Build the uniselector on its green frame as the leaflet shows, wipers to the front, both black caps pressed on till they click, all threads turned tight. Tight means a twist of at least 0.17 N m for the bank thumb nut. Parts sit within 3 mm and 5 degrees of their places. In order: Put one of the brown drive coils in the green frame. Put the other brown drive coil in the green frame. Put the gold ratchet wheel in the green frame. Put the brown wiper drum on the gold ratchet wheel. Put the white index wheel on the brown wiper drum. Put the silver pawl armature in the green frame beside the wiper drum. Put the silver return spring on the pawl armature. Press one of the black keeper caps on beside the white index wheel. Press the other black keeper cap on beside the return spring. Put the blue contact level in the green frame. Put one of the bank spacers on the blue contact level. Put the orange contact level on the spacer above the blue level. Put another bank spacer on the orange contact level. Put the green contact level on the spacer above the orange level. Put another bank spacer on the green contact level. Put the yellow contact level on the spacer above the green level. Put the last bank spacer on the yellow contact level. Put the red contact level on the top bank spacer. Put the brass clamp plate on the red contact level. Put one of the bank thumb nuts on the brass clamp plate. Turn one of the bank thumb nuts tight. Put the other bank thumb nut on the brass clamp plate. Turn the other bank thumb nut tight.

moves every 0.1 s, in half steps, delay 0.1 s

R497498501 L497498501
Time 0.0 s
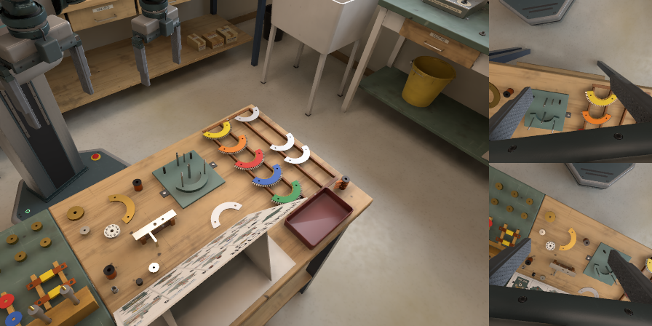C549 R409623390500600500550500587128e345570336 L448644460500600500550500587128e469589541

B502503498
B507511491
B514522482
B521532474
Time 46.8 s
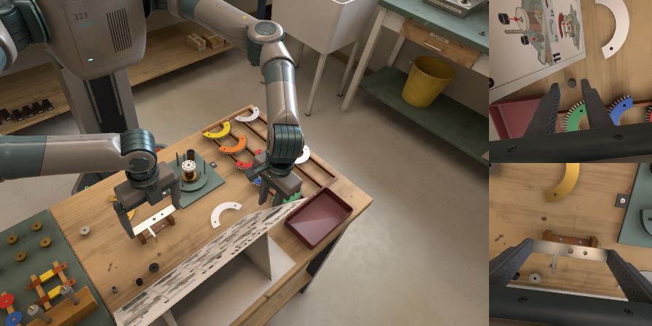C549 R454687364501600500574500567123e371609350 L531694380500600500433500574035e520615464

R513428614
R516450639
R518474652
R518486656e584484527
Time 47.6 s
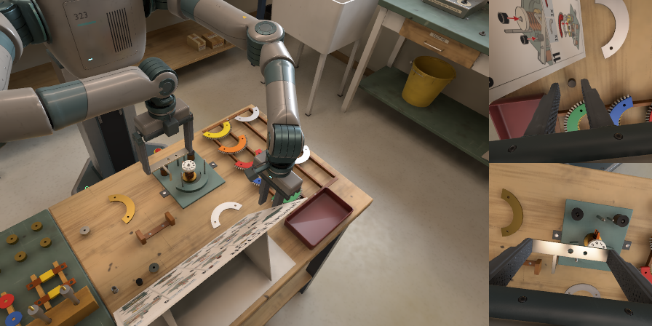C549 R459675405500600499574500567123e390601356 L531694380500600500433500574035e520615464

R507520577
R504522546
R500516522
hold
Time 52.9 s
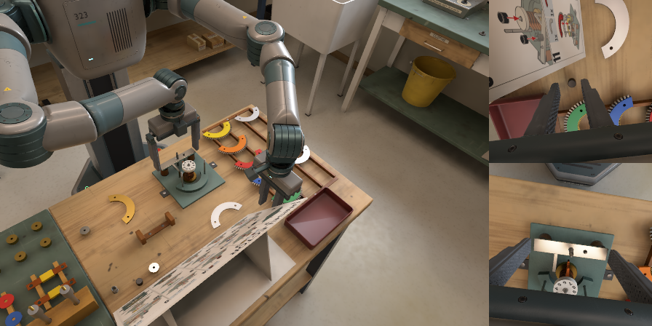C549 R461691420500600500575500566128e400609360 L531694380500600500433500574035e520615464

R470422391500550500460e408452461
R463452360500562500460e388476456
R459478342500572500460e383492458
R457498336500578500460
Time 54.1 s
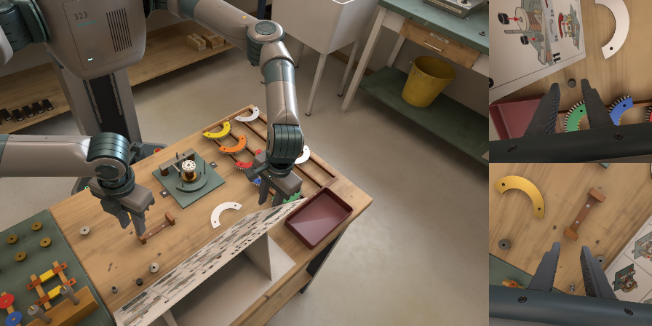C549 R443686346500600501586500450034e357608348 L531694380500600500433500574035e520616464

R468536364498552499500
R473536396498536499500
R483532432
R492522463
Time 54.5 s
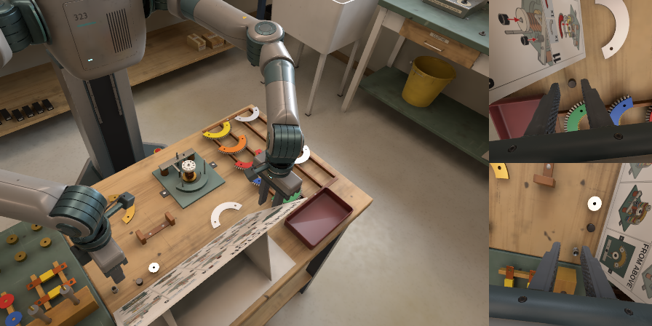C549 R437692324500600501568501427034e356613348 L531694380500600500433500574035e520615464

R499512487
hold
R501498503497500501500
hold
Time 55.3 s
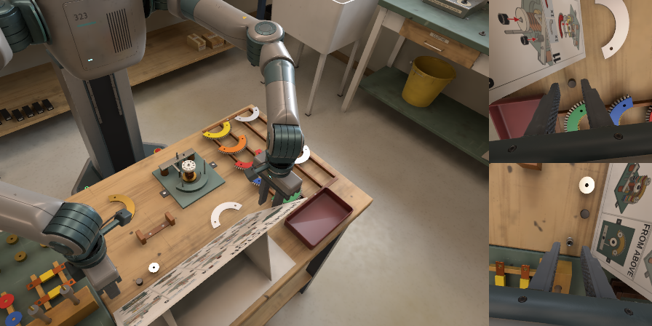C549 R437695321500600500567500426034e356614348 L531694380500600500433500574035e520615464

R504536508
R502534507
R502528505
hold
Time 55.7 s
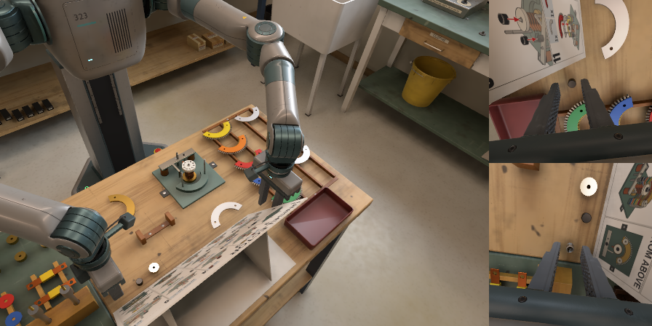C549 R437701321500600500567500426034e357617348 L531694380500600500433500574035e520616464

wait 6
R500496504
hold
hold
hold
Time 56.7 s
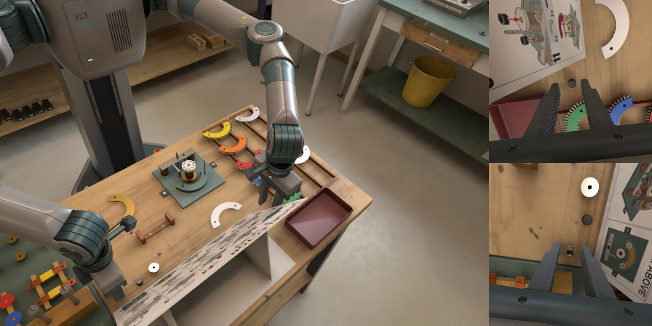C549 R437702322500600500567500426034e357617348 L531694380500600500433500574035e520615464

R499496502500500500475
hold
hold
hold
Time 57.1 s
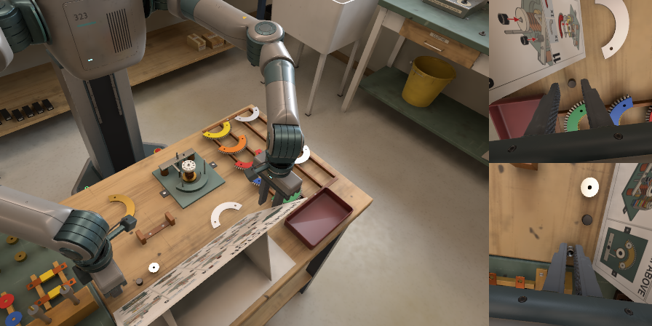C549 R437702322500600500567500426012e357617348 L531694380500600500433500574035e520615464

hold
R499484502
R500466504
R500444504
R501432513
R509434540500490500500
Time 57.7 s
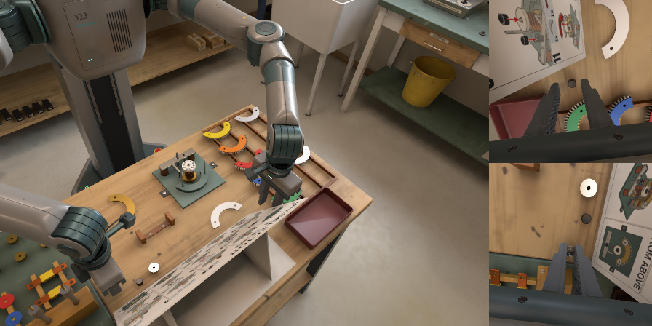C549 R437697322500600500567500426012e356614348 L531694380500600500433500574035e520615464

R516446577500480500500e502472501
R526458612500462500500e515474501
R534466639500446500500e523476502
R536472654502432501500
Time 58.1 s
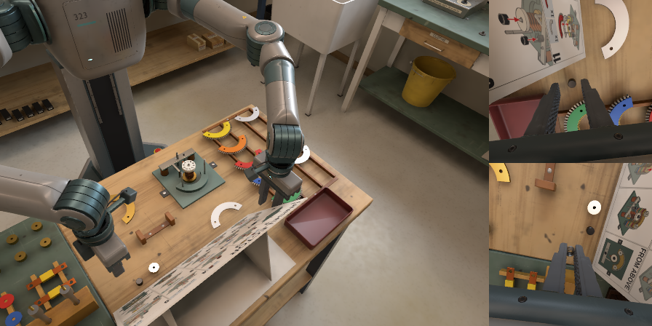C549 R440688334501600499577499436012e357609348 L531694380500600500433500574035e520616464

R537474659502424501500
R538478661502418501500
R538480661502414501500
R538480661502412501500
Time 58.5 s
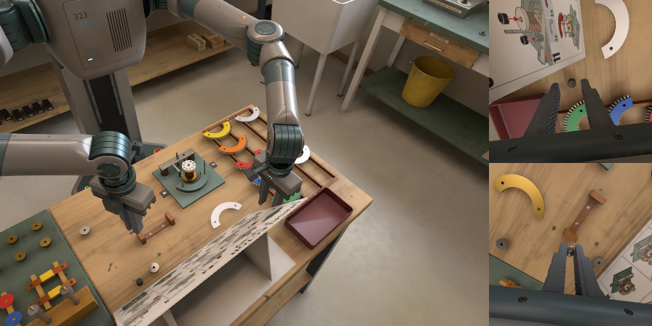C549 R446684360500600499597499474012e364607349 L531694380500600500433500574035e520615464

R538480661502412501500e585486517
R538482661500414500500
R538486661500416500500
R538486660500422500500
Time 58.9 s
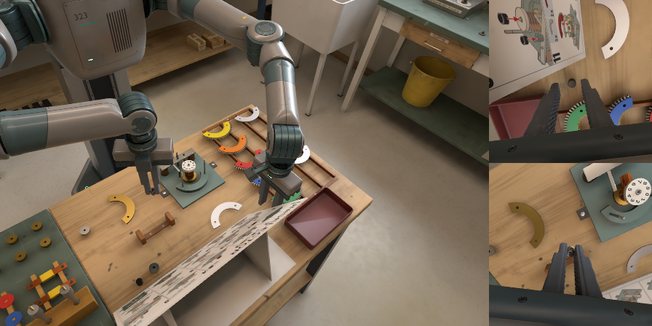C549 R453681387500600499597500525012e378604352 L531694380500600500433500574035e520616464

R535490656502430501500
R532496642502442501500
R527502621502456501500
R519508586500472500500
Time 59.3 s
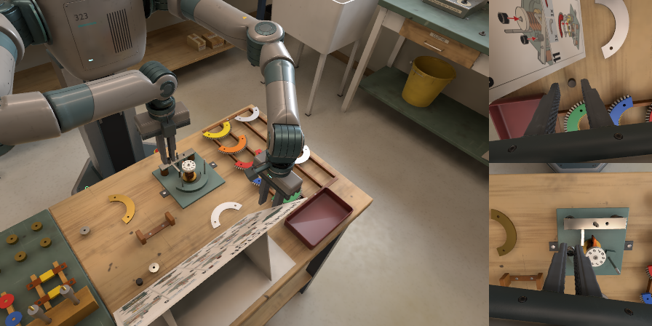C549 R459680412500600499580500560012e396604359 L531694380500600500433500574035e520616464

R511512555
R504510529e522506510
R500506513e507504503
hold
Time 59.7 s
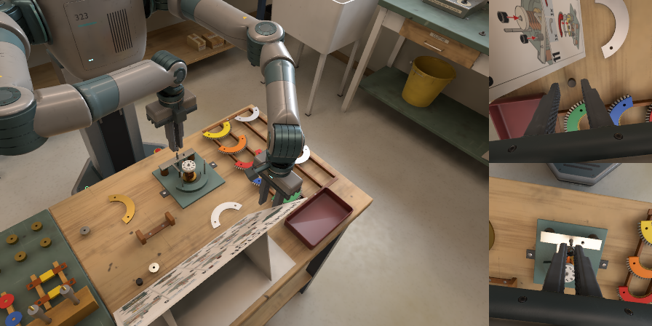C549 R461682421500600499574500567012e402605361 L531694380500600500433500574035e520616464

hold
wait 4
R498500499
hold
hold
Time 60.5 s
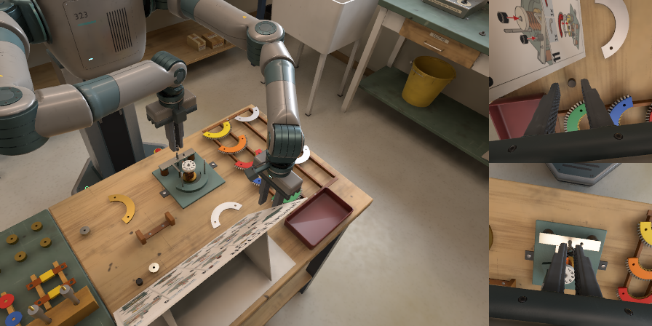C549 R461682421500600500574500567012e402605361 L531694380500600500433500574035e520615464

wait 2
R499498502502500501500
R499500502503500503500
R499504502505500504500
R500504500507500505500
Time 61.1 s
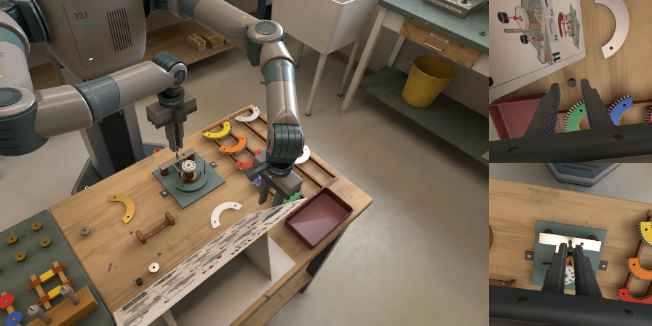C549 R461683421499600501574500567012e402606361 L531694380500600500433500574035e520615464

R500506500507500505500
R500506500505500504500
R497510501503500503500
R499510502
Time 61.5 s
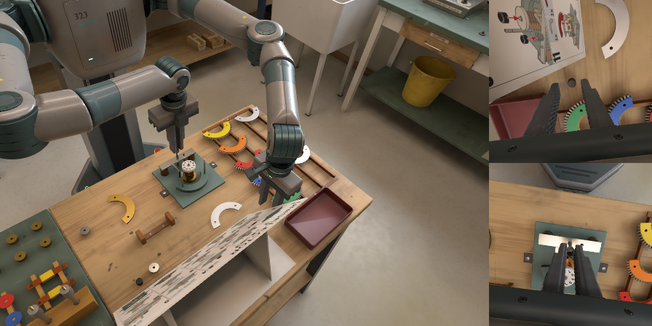C549 R461684421496600504574500567012e402607361 L531694380500600500433500574035e520615464

R499512502
R499512502
R497512501
R497510501
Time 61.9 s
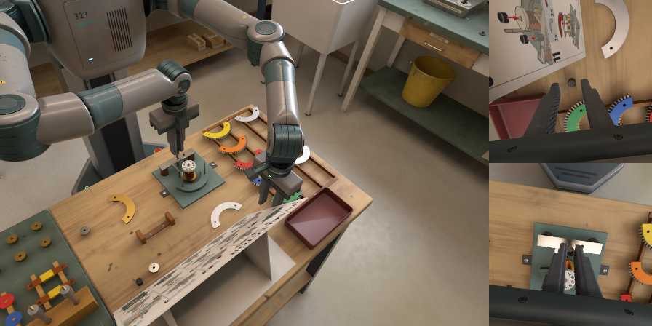C549 R461686421496600505574500567012e402609361 L531694380500600500433500574035e520615464

R497508501
R499504502
hold
hold
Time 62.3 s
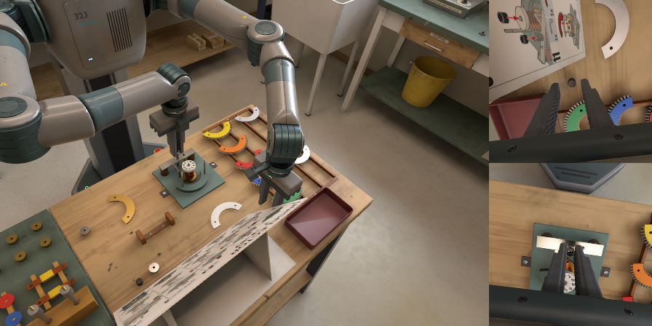C549 R461688421496600505574500567012e402610361 L531694380500600500433500574035e520615464

hold
R500508500 L499508504
R500518500 L500520506
R500524500 L501538509
R500522500 L504546508500502500500
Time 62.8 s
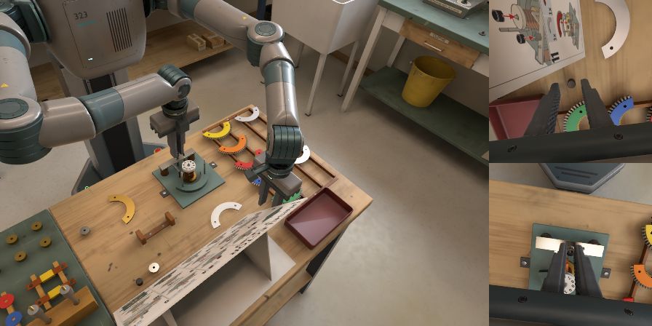C549 R461690421496600505574500567013e402611361 L531697380500600500433500574035e520617464

R500516500 L502544507
L500534504
L499518502
L499508502
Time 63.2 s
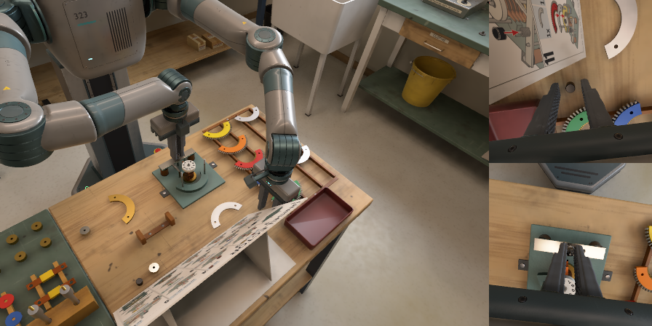C549 R461692421496600505574500567012e402613361 L531704381500600500433500574035e520621464

hold
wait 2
R499498502
hold
hold
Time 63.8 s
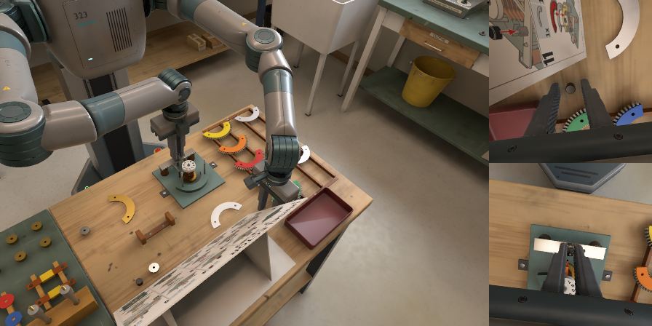C549 R461692421496600505574500567012e402613361 L531704381500600500433500574035e520621464

hold
hold
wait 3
R499498502500500500511 L499498502500500500465
hold
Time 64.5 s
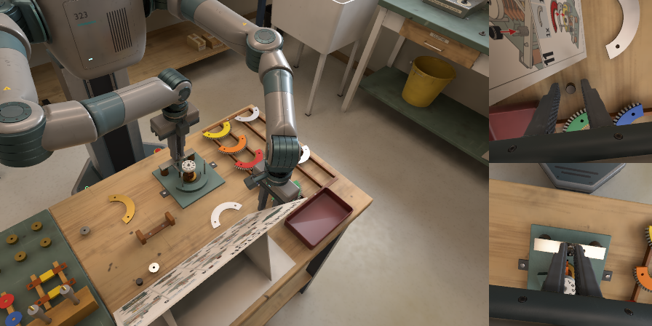C549 R461692421496600505574500567012e402612361 L531704381500600500433500574033e520621464

hold
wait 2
R497490501
R498478499
R496462492
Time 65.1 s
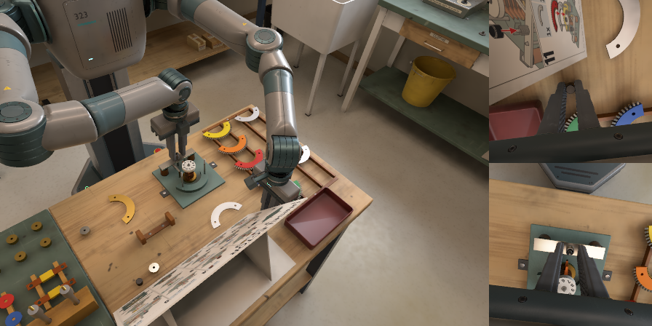C549 R461691421496600505574500567023e402612361 L531704381500600500433500574015e520621464

R493454485
R483458455 L497488503
R473470419 L497472503
R461484381498500499500 L494448504
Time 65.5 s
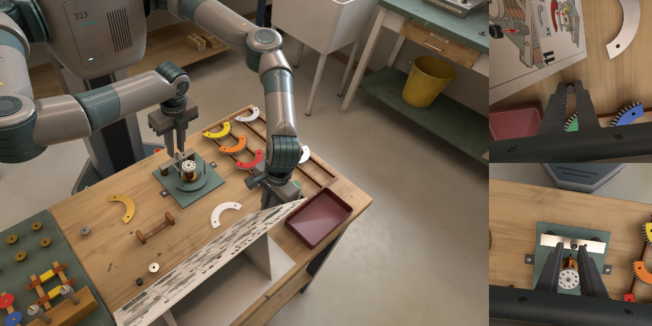C549 R460684417496600505574500567023e396608358 L531704381500600500433500574015e520620465

R455494357 L490428505500502500500
R456500345497500497500e387504460 L463420518500518500500
R460504340497500497500e394504469 L427424537500544500500
R467508336495500496500e408508476 L390434555500574500500
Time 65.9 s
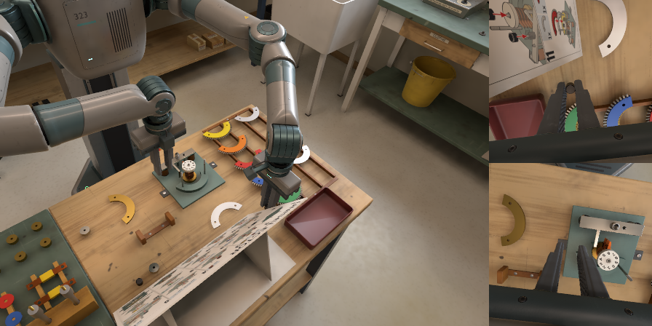C549 R453683393497600504574500567023e378608351 L528693382500600500437500578015e523612468

R471512338e421508483 L367446570502600501500
R476510335494500498500 L354448576502618501500
R481514335 L347456577502630501500
R487516335494500498500 L345460577502632501500e505472510
